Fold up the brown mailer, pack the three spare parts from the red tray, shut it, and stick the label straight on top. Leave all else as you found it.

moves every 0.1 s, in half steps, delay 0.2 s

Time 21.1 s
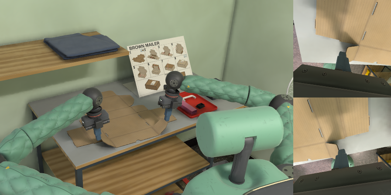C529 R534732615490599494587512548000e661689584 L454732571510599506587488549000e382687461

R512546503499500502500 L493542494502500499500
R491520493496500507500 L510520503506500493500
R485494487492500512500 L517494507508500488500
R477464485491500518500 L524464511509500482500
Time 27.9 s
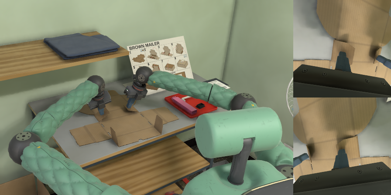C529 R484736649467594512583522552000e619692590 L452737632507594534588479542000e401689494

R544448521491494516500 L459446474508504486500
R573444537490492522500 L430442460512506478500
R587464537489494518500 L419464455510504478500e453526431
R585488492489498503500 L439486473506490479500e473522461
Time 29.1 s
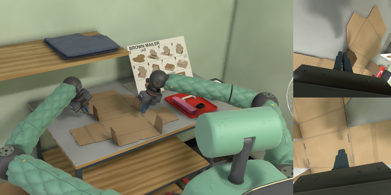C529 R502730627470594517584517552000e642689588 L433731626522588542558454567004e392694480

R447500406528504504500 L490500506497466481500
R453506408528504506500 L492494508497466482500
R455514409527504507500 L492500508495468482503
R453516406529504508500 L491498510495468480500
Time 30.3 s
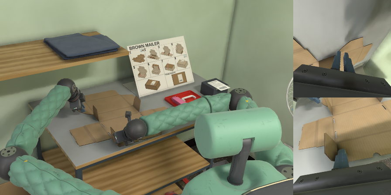C529 R477739580466570562588500548000e613686590 L428733636525582551476454586011e393696482

L541504524497480489500
L532502513500488494500
L513498504
hold
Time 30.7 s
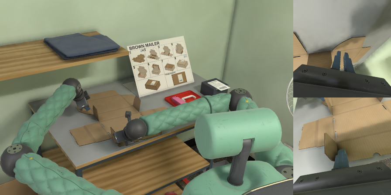C529 R477738580466571562588500548000e613686590 L432733641524581553458459581011e396697487

hold
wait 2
R502496499
R505494497 L503494497
hold
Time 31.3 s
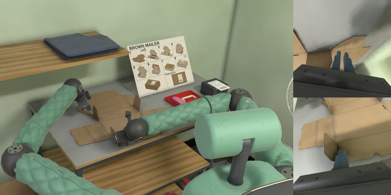C529 R477738580466571562588500548000e613686590 L434733641524581554456460580011e396697487

hold
hold
R512500503 L515496500
R520504510 L527494499
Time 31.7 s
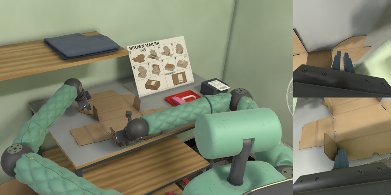C529 R478738580466571562588500548000e614686590 L434733641524581554456459580011e396697487

R516510509 L527494493
R506516502 L517492484
R501512498 L510482478505500504500
L512470478510502507500e493494490
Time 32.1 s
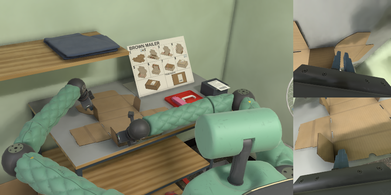C529 R480740581466571562587500548000e616687590 L438733640524581554456459580011e397697487

L515466475514502508503e487490480
L519462470514500508500
L523468463507500504500
L524470459499500502500
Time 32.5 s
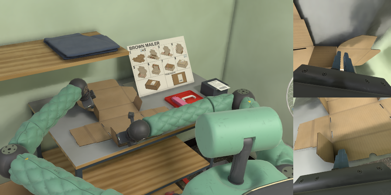C529 R480740581466570563588500548000e616687590 L440727636520577561458451576010e393694482

L527476456494496507500
L529480454490490514500
L528488452487488517500
R502508499 L527496454486488519500e508470510
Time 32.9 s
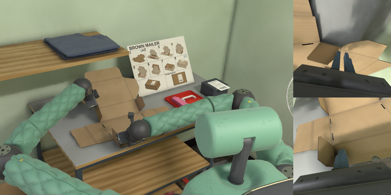C529 R480740581466570563588500548000e616687590 L443722629517577562458448575012e390691477

L525504455487490517500e509472513
L524508459487490515500
L520522464490490514500
R500506500 L516532473493494510500
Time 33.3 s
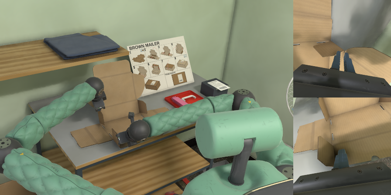C529 R481740581466570563588500548000e616687590 L449721619499583556459449575013e390684477

R504492495 L508528486494496507500
R508478488 L499522496
R519472462
R523480438
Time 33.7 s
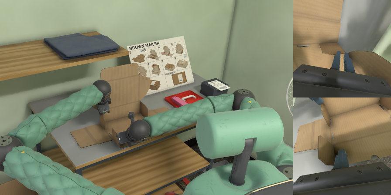C529 R481739580466570562588500548000e616687590 L452723614492585553459449575012e391682478

R496488441
R462492456
R465496478
R488498492
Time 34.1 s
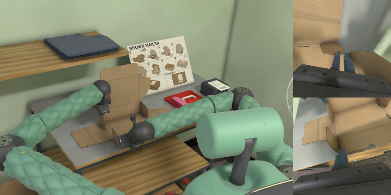C529 R483736570466570562587500549000e614685590 L452723614492585552458450576013e391682478

R502496499
hold
hold
hold
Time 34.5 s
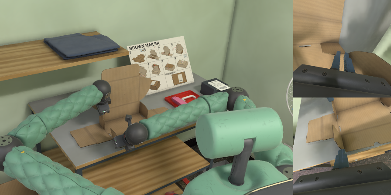C529 R478736568466571562588500548000e608684589 L452723614492585552458450576013e391682478

R500498500
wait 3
R500498500500498500500
R499496502499496502500
R497484510503496503500
R494470515507498504500
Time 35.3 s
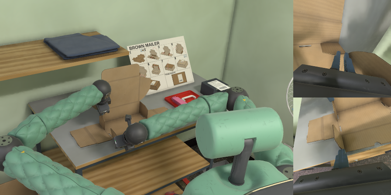C529 R478736568466571562587500549000e608684589 L452723614492585552458450576013e391682478

R490462522510500507500
R486462527512500508500 L499516502
R482464534512500508500
R479468540512500508500
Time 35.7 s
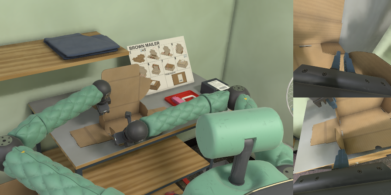C529 R476731570462567564586500551000e609682589 L452723614492585552458450576012e391682478

R478472544512502508500
R479476544512502508500
R478482542512500508500
R478488544512500508500
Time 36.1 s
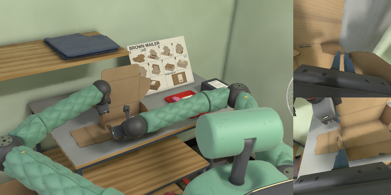C529 R473725576459560569586500551000e609679589 L452723614492585552458449576012e391682478

R478496544513500506500
R478504544511500505500
R479516538509500505500
R483526533507500504500
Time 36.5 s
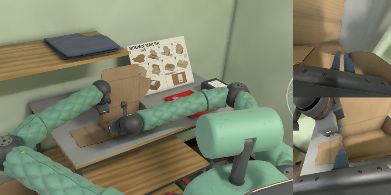C529 R467721586457550575587500550000e608679589 L452723614492585552458449575012e391682478

R491524518
R500516506
hold
hold
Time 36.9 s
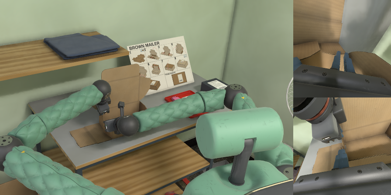C529 R463722592455544578586500550000e606681589 L452723614492585552458449575012e391682478

L500506500
L500498500496500499500
L502496499490498497500
L504496495485496496507
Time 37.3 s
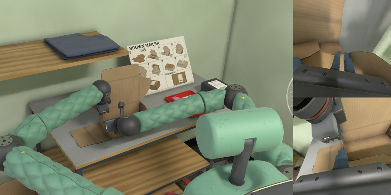C529 R463723592454543578586500551000e606681589 L452723614492585552458450576013e391682478

L509496484481494495500
L512498472479494492523e510492515
L515504469474496491500
L516506471468498489512
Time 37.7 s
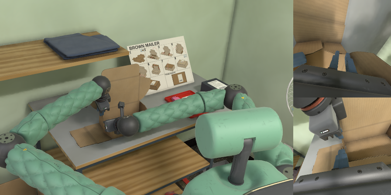C529 R463723593454543578586500551000e606681589 L452723612494591542454460579030e393681480

L518506474464498488500
L518502474464498488504
L515502475469498493500
L512502480476500497500
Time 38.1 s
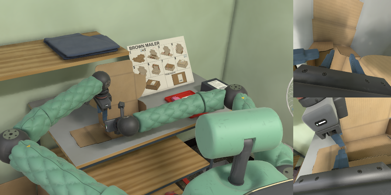C529 R463722592454543578586500551000e606681589 L455724606501598520450483585052e395679484

L510500488485500500500
hold
hold
hold
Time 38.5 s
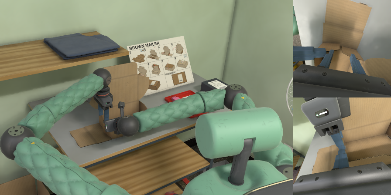C529 R463723592454543578586500551000e606681589 L457724603503600506449497586052e398679488

L503510497498500499500
R504512499 L505520497e504512507
R504492499 L502520499
R509470496495500496500
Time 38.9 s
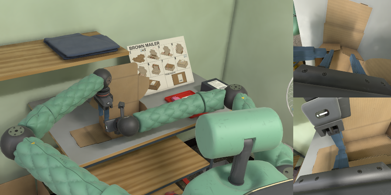C529 R463722592454543578586500550000e606681589 L458725603503600505449497586051e398679488

R539460478489500495500
R576468459484498491500
R596478466477498487500
R601488488471500484500
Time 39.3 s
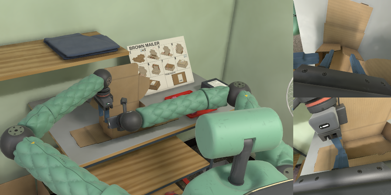C529 R469717589456549575586500551000e609677589 L458725603503600505449497586051e398679488

R598494513468500481500
R602498528466500480500
R600500536466500480500
R601500540466500480500
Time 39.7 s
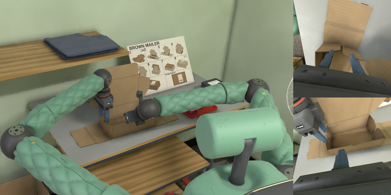C529 R490715588462568563586500551000e628673589 L458725603503600505449497586051e398679488

R595502545466500480500
R591504552468500481500
R584508563472500482500
R578514571475500485500
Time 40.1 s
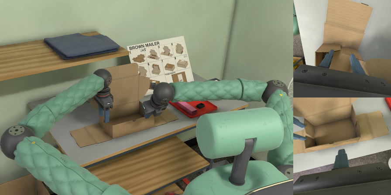C529 R510716598473586543586501552000e648672586 L458725603503600505449497586051e398679488

R572516578477502485500
R569516579479502486500
R567518579479500486500
R568520583477500485500
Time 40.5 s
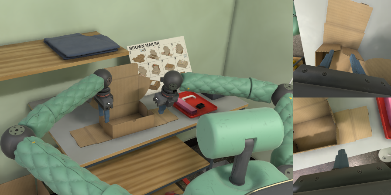C529 R527719613484595526586500551000e660675583 L458725603503600505449497586051e398679488

R558526582478500488500
R551534585482500489500
R539546583486500490500e472522511
R528556587490500491500e463522513
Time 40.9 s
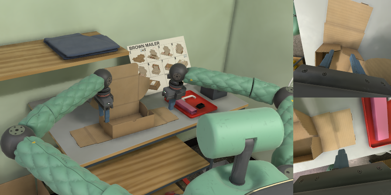C529 R540725632493599510586501551000e663678583 L458725603503600505449497586051e398679488

R522560587491500493500
R518556578493500494500
R510534546
R503510518501500498500
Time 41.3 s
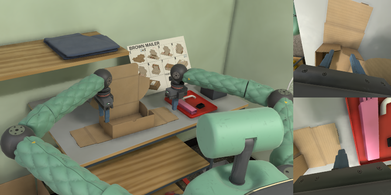C529 R547737650498600501586501551000e657683585 L458725603503600505449497586051e398679488

hold
hold
hold
R499498498
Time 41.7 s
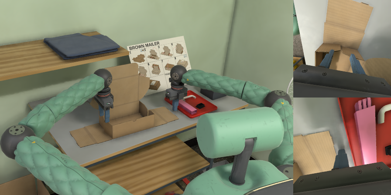C529 R548740655500600500586500551000e654685586 L458725603503600505449497586051e398679488

R497498497
R495498496
hold
hold
hold
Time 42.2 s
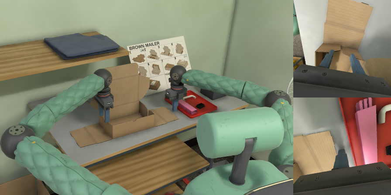C529 R547740654500600500586500551000e654685586 L458725603503600505449497586051e398679488

R497508495500502500500
R494518492
R491514489
R486500490
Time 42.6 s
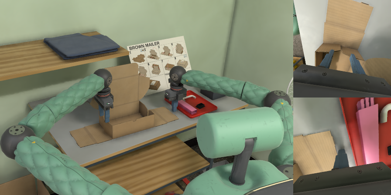C529 R547742654500600500586500551000e654685586 L458725603503600505449497586051e398679488

R488486490497500503500
R490470493496500507500
R488454490495500511500
R479448486492500512500
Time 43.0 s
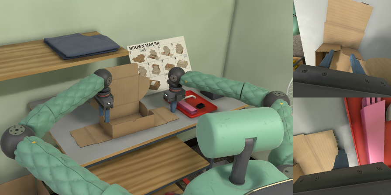C529 R545741653498600499586502550000e653686586 L458725603503600505449497586051e398679488

R470450481492500512500
R463454477492500512500
R457464476492498512500
R461474477495498511500
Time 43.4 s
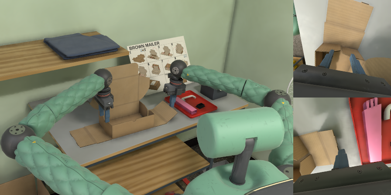C529 R542731650491599495586511550000e654684586 L458725603503600505449497586051e398679488

R504490501495500511500e502510501
R552502529495500511500e526512495
R563528536492500512500e531532494 L499518498498498499500
R543552524492500514500
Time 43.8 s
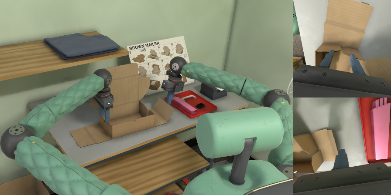C529 R540727649483598491585519550000e653684586 L458725603503600505449497586052e398679488

R520562510492500514500
R502554499492500512500
R495532496
hold
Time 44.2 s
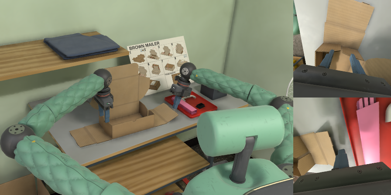C529 R547736654475596485582529549000e661691584 L458725603504600505449498586051e398678488

hold
hold
hold
hold
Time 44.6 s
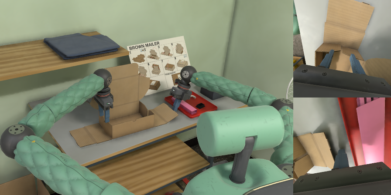C529 R547741654472595483582533548000e661694584 L458725603504600505449498586051e398678488

R485500487499500504500
R469496477496502507500
R459468474499502512500
R457438476502500517500
R456442473504498522500
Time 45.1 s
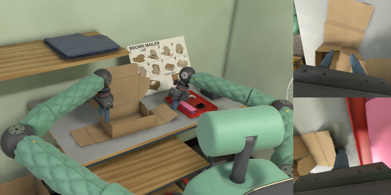C529 R543740651468593482581536547000e661695584 L458725603503600505449498586051e398678488

R455460475508498525540
R465478484509498527500
R470486490508496531540
R465486490505494533540
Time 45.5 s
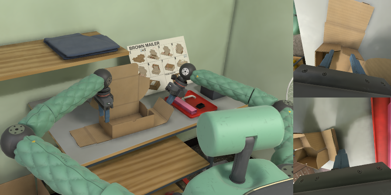C529 R534730646454587486573547549010e663696583 L458725603504600505449498586051e398678488

R454478485505494533532e496534499
R438474477508496529500e487524503 L498518499
R428478468513496522496
R425484463513498514500
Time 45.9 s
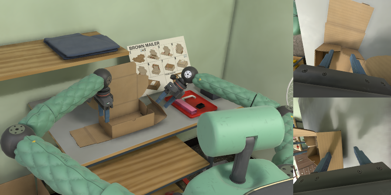C529 R526726644435575488559560554071e666702582 L458725602504600504449499586052e398678488

R426492459510500507482
R431498458510504494500
R441502457511508482500
R469504460515512475500
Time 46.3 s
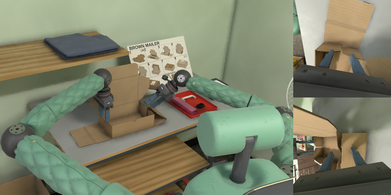C529 R513724638429570492553560560054e662704583 L458725603504600504449499586052e398678488

R493510467516514471500
R502516484518516472500e473456509
R499522496520516472494e466460509
R499522502522516473500
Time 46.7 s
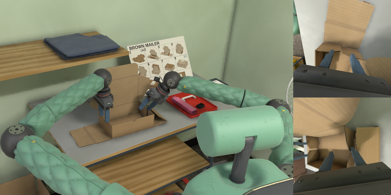C529 R505726630441581505566544561053e656696585 L458725603504600504449498586051e398678488

R499520504522516473500
R499524504522516473500
R496522505523516475500
R496522505523516477500
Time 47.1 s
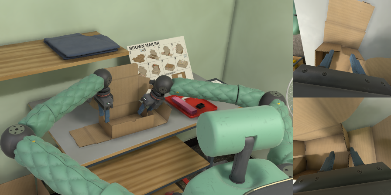C529 R505732630462589527581517556047e650687587 L458725603504600505449498586051e398678488

R500520506520514481492
R514514510
R525504513504500499500
R522498510
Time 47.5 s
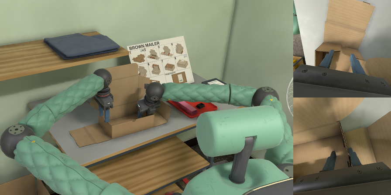C529 R505737632479588543587497548039e641682588 L458725603504600505449498586051e398678488

R510496503
hold
hold
hold
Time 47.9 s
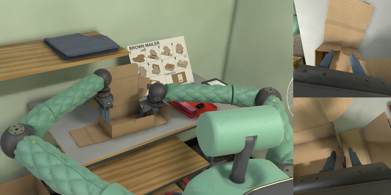C529 R508737634478587544587497549039e644683588 L458725603504600505449498586051e398678488

hold
R502498501
R504498501
hold
hold
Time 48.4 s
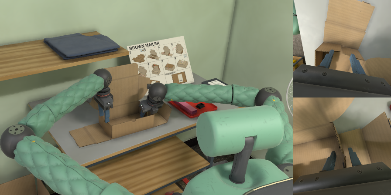C529 R508737634478587544587497549039e644683588 L458725603504600505449498586051e398678488

hold
R506458485
R514418473
R521400470
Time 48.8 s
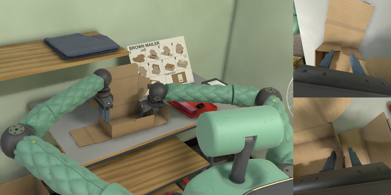C529 R509737634479587544587497549039e645683588 L458725603504600505449498586051e398678488

R525412476496500501500
R533442501483498502500
R543476526471496500497
R546496538465496501500
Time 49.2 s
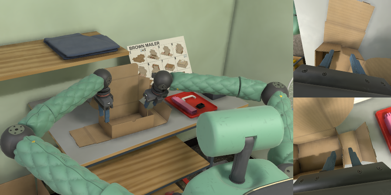C529 R513717628478588542587498549039e649675586 L458725603504600505449498586051e398678488

R548496538464496502500e508516500
R544494535466496503500
R544494535464496502500
R544494535464494502500
